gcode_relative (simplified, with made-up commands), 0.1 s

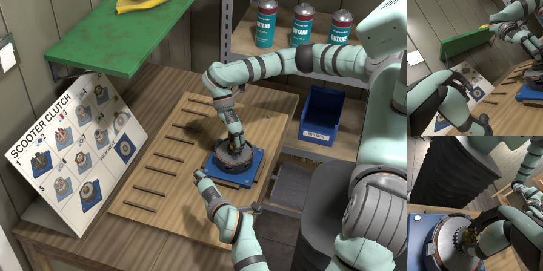R 412 -151 99, -2 1 -100, -66 75 2, 23, tips 13 22 104, 20 58 105, 5 57 105. L 430 52 116, 36 -54 -76, -72 36 -60, 33, tips 13 -8 92, 13 -70 92, 6 -37 62. Base. Camera 155 795 1043, 26 -69 -68, -94 -35 0

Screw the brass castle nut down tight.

T1 G91 G1 X0.0 Y0.0 Z0.0 A0.1 B0.0 C-6.8 S6.5
T1 M100 (thumb) 0.0 1.2 -0.2
T1 M100 (middle) 0.0 -1.0 -0.2
T2 G91 G1 X0.0 Y0.0 Z0.0 A0.0 B0.0 C0.0 S33.1
